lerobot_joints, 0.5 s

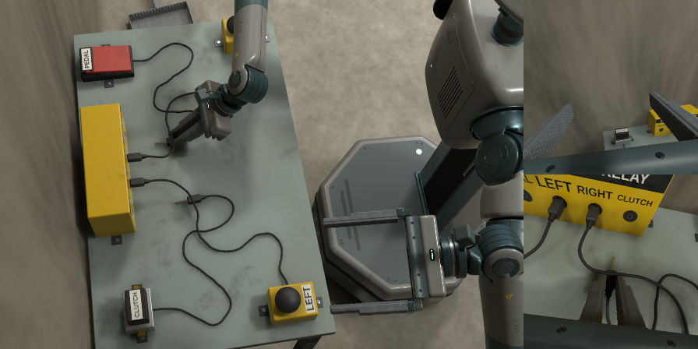R joints 85 20 -97 101 43 -75 -96, 730 -14 21, 64 7 -76, 10 -99 0, 16. L joints 34 75 29 136 73 -83 -140, 494 461 465, 98 -8 -19, -6 -100 8, 128. Torso joints 643. Base. Camera 718 761 1539, -11 -40 -91, -99 12 7
{"right_j1.pos": 85.2, "right_j2.pos": 20.2, "right_j3.pos": -97.3, "right_j4.pos": 101.3, "right_j5.pos": 43.0, "right_j6.pos": -74.9, "right_j7.pos": -95.5, "right_grip.pos": 13, "left_j1.pos": 33.7, "left_j2.pos": 74.6, "left_j3.pos": 29.1, "left_j4.pos": 135.8, "left_j5.pos": 73.5, "left_j6.pos": -83.1, "left_j7.pos": -139.8, "left_grip.pos": 100, "t1.pos": 643.3, "forward.pos": 0.0, "left.pos": 0.0, "turn_left.pos": 0.0}

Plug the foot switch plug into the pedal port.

{"right_j1.pos": 85.2, "right_j2.pos": 21.1, "right_j3.pos": -97.4, "right_j4.pos": 104.8, "right_j5.pos": 42.6, "right_j6.pos": -76.5, "right_j7.pos": -94.1, "right_grip.pos": 6, "left_j1.pos": 33.7, "left_j2.pos": 74.6, "left_j3.pos": 29.1, "left_j4.pos": 135.9, "left_j5.pos": 73.5, "left_j6.pos": -83.1, "left_j7.pos": -139.8, "left_grip.pos": 100, "t1.pos": 643.4, "forward.pos": 0.1, "left.pos": 0.0, "turn_left.pos": 0.0}
